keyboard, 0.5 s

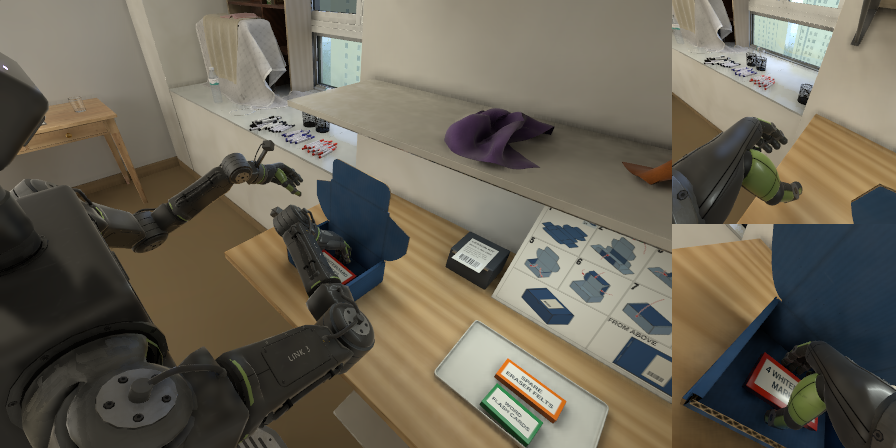R -19 630 632, 6 100 -7, 76 0 65, 70, tips 15 4 124, 21 90 126, 4 89 125, -12 90 122, -27 87 110. L -118 520 868, 72 69 5, 7 0 -100, 60, tips 15 -9 124, 21 -84 126, 4 -84 125, -13 -85 121, -28 -87 109. Base. Camera 1518, 0 61 79, 100 -1 0

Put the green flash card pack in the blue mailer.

R> d3 r68 s5 q1 z6 thumb 1 -7 0 index 0 6 0 middle 0 8 0 ring 0 5 0 little 0 7 -3 L> x1
